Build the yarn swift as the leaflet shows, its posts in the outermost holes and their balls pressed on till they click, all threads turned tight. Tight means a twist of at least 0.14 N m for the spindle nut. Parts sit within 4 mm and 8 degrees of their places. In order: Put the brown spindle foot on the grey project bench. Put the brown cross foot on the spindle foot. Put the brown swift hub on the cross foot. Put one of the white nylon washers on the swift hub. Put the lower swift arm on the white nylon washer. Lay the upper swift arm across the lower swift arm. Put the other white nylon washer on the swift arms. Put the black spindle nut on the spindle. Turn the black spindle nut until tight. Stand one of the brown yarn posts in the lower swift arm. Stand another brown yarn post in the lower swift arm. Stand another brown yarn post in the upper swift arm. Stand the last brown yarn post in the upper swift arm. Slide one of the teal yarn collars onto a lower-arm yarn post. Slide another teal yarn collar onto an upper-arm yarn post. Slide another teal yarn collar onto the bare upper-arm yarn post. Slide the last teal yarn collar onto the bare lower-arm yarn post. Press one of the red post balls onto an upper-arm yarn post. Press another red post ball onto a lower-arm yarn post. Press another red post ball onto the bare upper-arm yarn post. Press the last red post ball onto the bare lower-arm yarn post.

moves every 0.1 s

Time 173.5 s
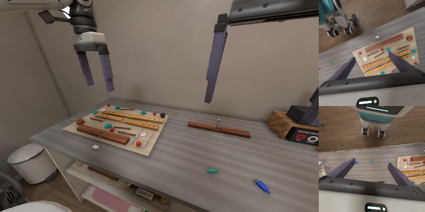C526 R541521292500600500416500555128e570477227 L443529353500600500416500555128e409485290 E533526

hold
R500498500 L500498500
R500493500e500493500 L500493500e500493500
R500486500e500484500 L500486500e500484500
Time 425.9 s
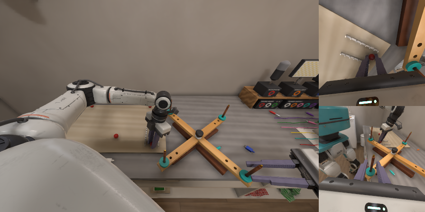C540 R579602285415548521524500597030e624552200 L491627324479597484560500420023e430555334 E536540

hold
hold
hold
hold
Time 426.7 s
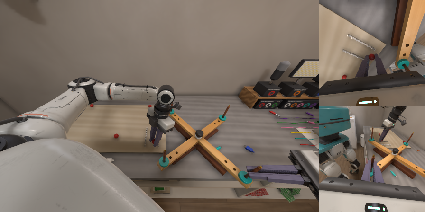C539 R578602285414547521524500597009e624552199 L494620323480597484563500423023e433553335 E536540

L538482488502483499500
L539483487502483499500
L539483486502483499500
L540483485501483498500
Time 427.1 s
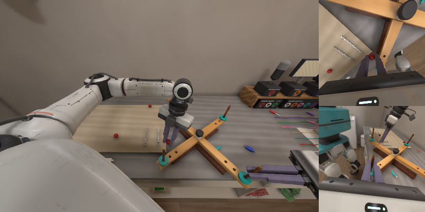C540 R577601284414547521524501597009e624552198 L513611316486598483583502444023e446550337 E536540

L540483484501482498500
L539483484501482499500
L539483484501482499500
L540483483500482499500
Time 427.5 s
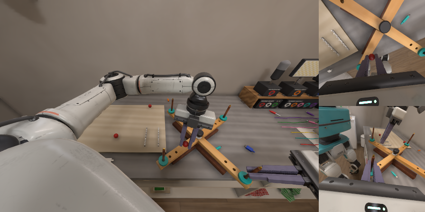C540 R577601284414547521524501597009e624552198 L531603309493598481595501469023e461548337 E536540

L540483482500482499500e533491494
L539484482500483499500e531489493
R500500500 L539484481500483498500
L539483480499482498500
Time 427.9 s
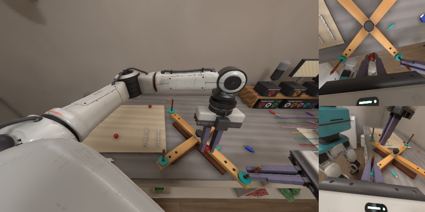C540 R577601284414547521524501597009e624552198 L546597302498598480600500492023e476545333 E536540

L539482480499482499500
L538483480499482499500
L538483479499482499500
L538483478498483499500
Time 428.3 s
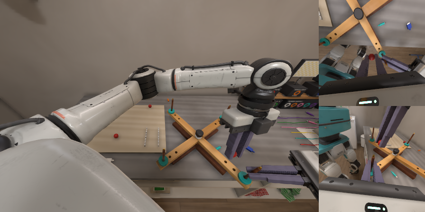C540 R577601284414547521524501597009e624552198 L563589293505598478598499520023e490541327 E536540

L537484478498484499500e528487482
L534484480498484499500e524485482
L526487484498487499500
L518492489498492500500
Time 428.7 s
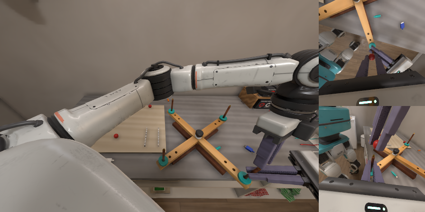C539 R577602284414547521524501597009e624552198 L579582284511597477590500543023e500535319 E536540

L510498493499496500500
L504503496
L501504498
L500503499
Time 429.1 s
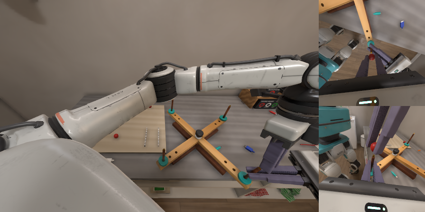C540 R577601284414547521524501597009e624552198 L581583282511597477589501545023e503535317 E536540

L500502499
L500502499
hold
hold
hold
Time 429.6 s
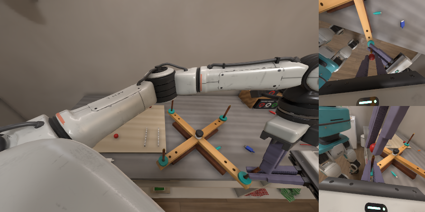C540 R577601284414547521524501597009e624552198 L581584281511597477589501545023e503536317 E536540

L499504501
L499509502
L499510502
L500508501
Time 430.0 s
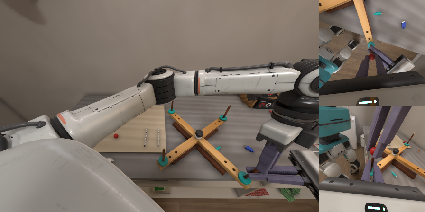C540 R577602284414547521524501597009e624552198 L580587282511597477589501545023e502538318 E536540

L500506500
L500506500500500500513
L500504500
hold
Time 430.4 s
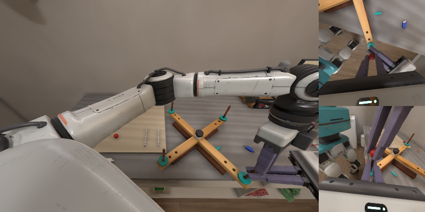C540 R577602284414547521524501597009e624552198 L580589282511597477589501545033e502539318 E536540

hold
L500499500
L500493500
L501487499
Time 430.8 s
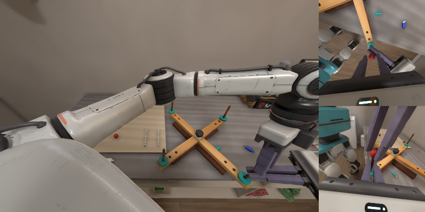C540 R577601284414547521524501597009e624552198 L580587282511597477589501545036e502538318 E536540

L501486498
L501488498
L500493499
hold
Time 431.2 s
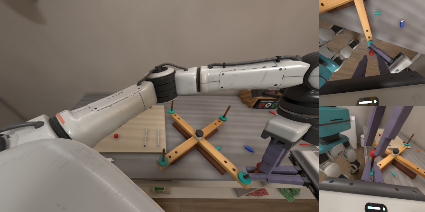C540 R577601284414547521524501597009e624552198 L581583281511597477589501545036e503536317 E536540

L500500500
L500500500500500500464
hold
hold
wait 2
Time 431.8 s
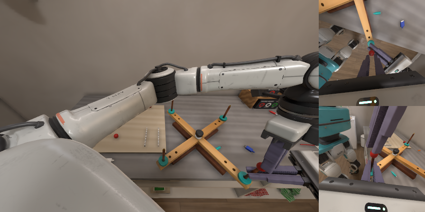C540 R577602284414547521524501597009e624552198 L580583281511597477589501545006e503536317 E536540

hold
hold
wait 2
R500499500 L500502500
R500498500 L500504500
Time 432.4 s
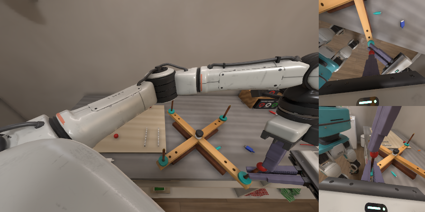C540 R577601284414547521524501597009e624552198 L581583281511597477589501545000e503536317 E536540

R500495500 L500506500
R500491500 L500508500
R500487501 L500510500
R500484501 L500513500
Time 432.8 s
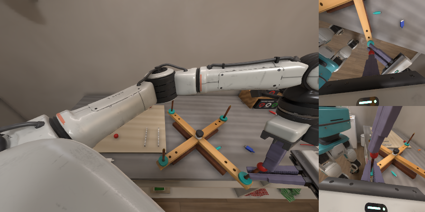C540 R577601284415548520524501597009e624551197 L581583281512596476589500545000e503536317 E536540

hold
hold
L498515501
hold
